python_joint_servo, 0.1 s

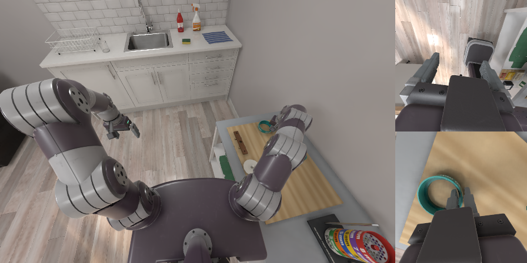R joints 40 67 18 45 0 38 0, 508 -566 38, 16 -13 -98, -64 -76 0, 17. L joints 23 8 28 100 0 44 -23, 390 330 232, 0 0 -100, 0 -100 0, 94. Torso joints 759. Base. Camera 13 -6 802, 55 -3 -83, -6 -100 0
right.servo_j([0.703, 1.161, 0.317, 0.791, 0.008, 0.657, -0.008])
right.gripper.move(0.017)
left.servo_j([0.409, 0.145, 0.487, 1.744, 0.000, 0.766, -0.409])
left.gripper.move(0.094)
torso.move(0.759)
base.move(0.000, 0.000, 0.000)

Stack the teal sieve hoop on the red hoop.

right.servo_j([0.703, 1.174, 0.319, 0.785, 0.008, 0.646, -0.008])
